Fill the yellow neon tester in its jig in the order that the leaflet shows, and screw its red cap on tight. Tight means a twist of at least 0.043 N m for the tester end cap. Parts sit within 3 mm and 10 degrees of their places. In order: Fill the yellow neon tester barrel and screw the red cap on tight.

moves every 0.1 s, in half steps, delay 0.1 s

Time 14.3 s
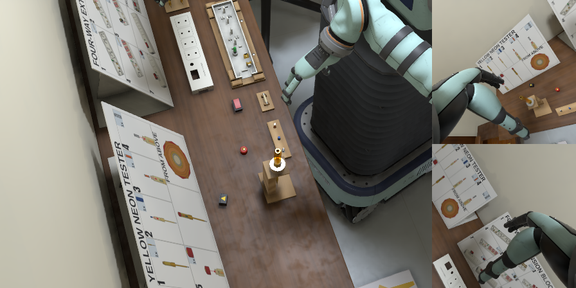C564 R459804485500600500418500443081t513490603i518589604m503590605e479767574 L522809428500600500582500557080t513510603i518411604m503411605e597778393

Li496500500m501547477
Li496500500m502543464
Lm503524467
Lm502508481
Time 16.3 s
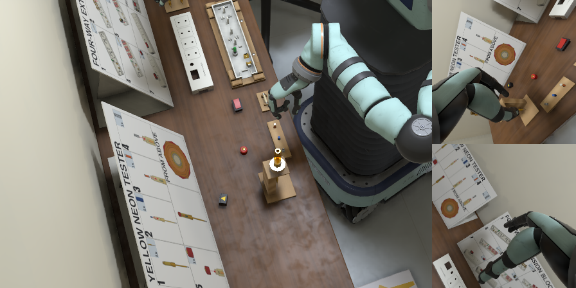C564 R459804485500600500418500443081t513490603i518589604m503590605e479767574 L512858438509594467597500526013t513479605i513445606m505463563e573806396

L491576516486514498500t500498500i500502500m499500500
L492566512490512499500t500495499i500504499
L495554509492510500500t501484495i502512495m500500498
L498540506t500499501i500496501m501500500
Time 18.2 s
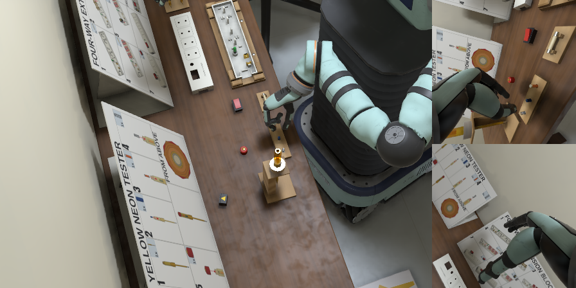C564 R459804486500600500418500443081t513490603i518589604m503590605e479767574 L510880442506589455599500514006t513474605i513447605m505463562e568823402

L503530497
L502532499
L502528499
L502520501
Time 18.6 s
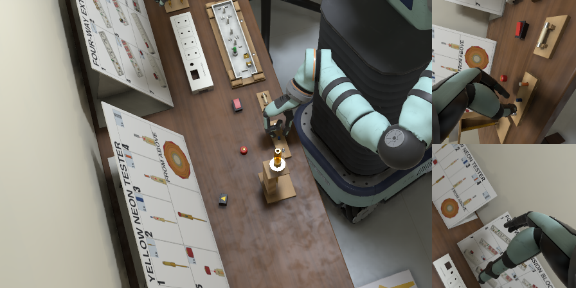C564 R459804485500600500418500443081t513490603i518589604m503590605e479767574 L510887441506589455599500515006t513474605i513447605m505463562e569827402

L502512501
L502508501
hold
hold
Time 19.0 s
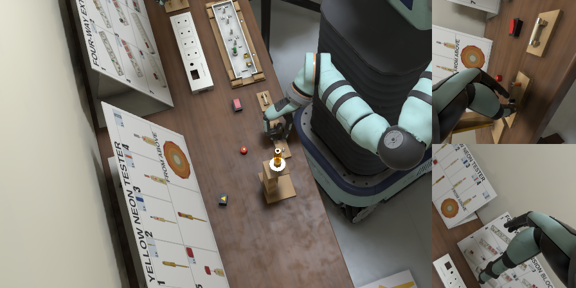C564 R459804486500600500418500443081t513490603i518589604m503590605e479767574 L510890441506589455599500514006t513474605i513447605m505463562e569830403

hold
L502498501
L503498503
L503498503
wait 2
Lt500494500i500504500
hold
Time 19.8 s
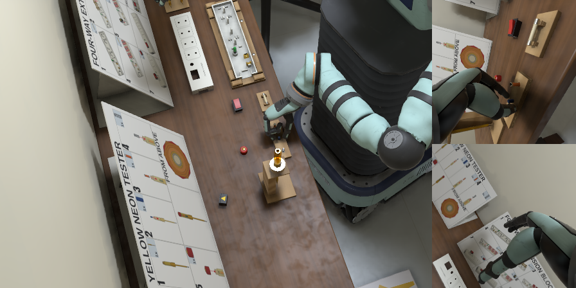C564 R459804486500600500418500443081t513490603i518589604m503590605e479767574 L510891441506589455599500514006t513474605i513447605m505463562e569830403

Li500504500
Lt500496499
Lt500498499i500502499m500500499
Lt500498499m500500498
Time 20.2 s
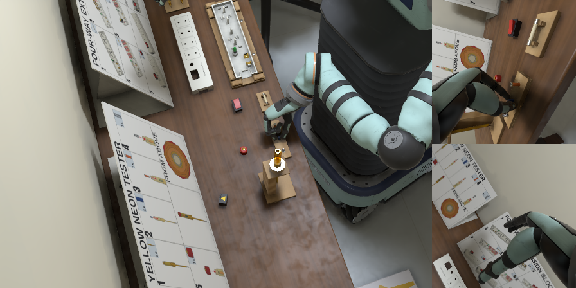C564 R459804486500600500418500443081t513490603i518589604m503590605e479767574 L510891441506589455599500514000t513469605i513451605m505463562e569830403

hold
Li500501500
hold
hold
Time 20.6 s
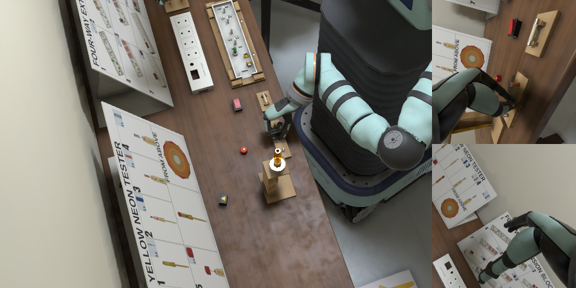C564 R459804485500600500418500443081t513490603i518589604m503590605e479767574 L510891441506589455599500514000t513468604i513452605m505463561e569830403

hold
L502494501
L502488501
L502482501
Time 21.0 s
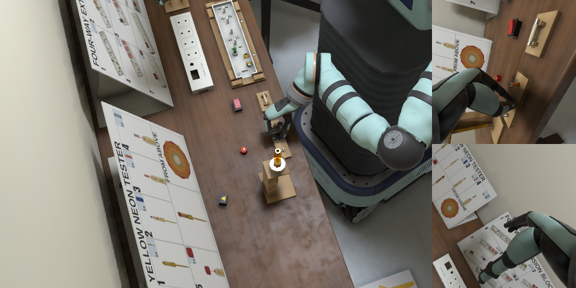C564 R459804485500600500418500443081t513490603i518589604m503590605e479767574 L510890441506589455599500514000t513468604i513452605m505463560e569830403

L502478501
L502468499e495476495
L503456497
L500438492
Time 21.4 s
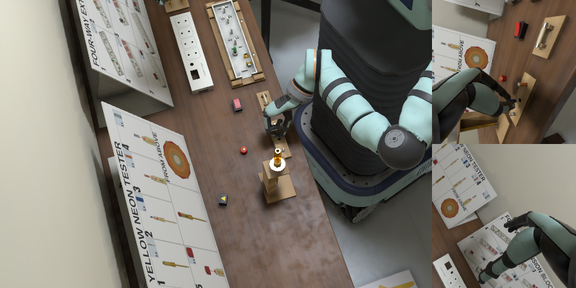C564 R459804485500600500418500443081t513490603i518589604m503590605e479767574 L510886441506589455599500514000t513468604i513452605m505463560e569827402

L500420485
L502408480
L501400475
L501398473
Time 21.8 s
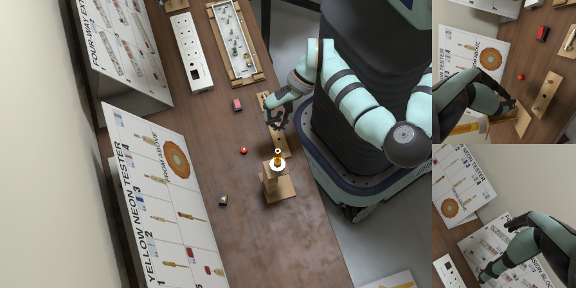C564 R459804485500600500418500443081t513490603i518589604m503590605e479767574 L509870438506589455599501514000t513468604i513452605m505463560e570816399

L499400473
L500404465
L499412452
L496436439
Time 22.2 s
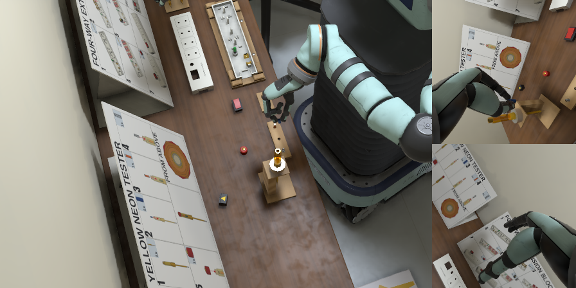C564 R459804486500600500418500443081t513490603i518589604m503590605e479767574 L509848431506589455599500514000t513468604i513452605m505463560e576802395

L497464431
L497488437
L499500452
L499502466
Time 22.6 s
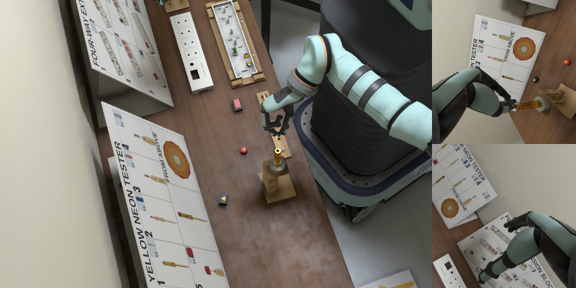C564 R459804485500600500418500443081t513490603i518589604m503590605e479767574 L508840417506589455599500514000t513468604i513452605m505463560e585798391

L500500479
L501498490
hold
hold
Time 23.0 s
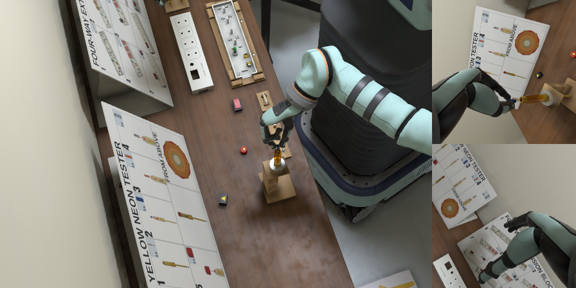C564 R459804485500600500418500443081t513490603i518589604m503590605e479767574 L508840411506589455599500514000t513468604i513452605m505463560e588800390

hold
hold
hold
L501498502
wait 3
L503504503502500507500
L505510504504500514500
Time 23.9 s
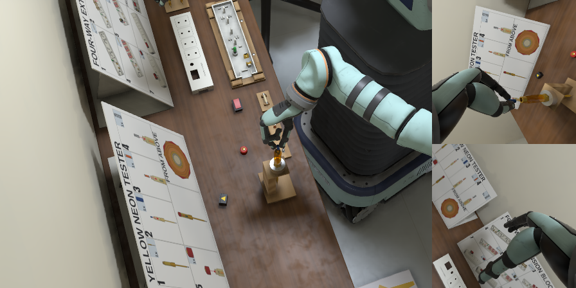C564 R459804485500600500418500443081t513490603i518589604m503590605e479767574 L507841411506589455599501514000t513468604i513452605m505463560e588800390

L506510502
L504508501
L501504502
L501502502
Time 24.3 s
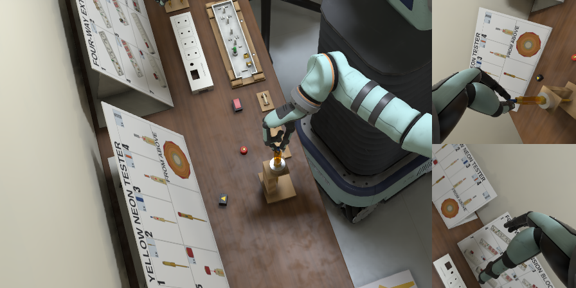C564 R459804485500600500418500443081t513490603i518589604m503590605e479767574 L508843412501590457599506515000t513468604i513452605m505463560e591802390

L501502502
L501504502
L502504501
L502502501
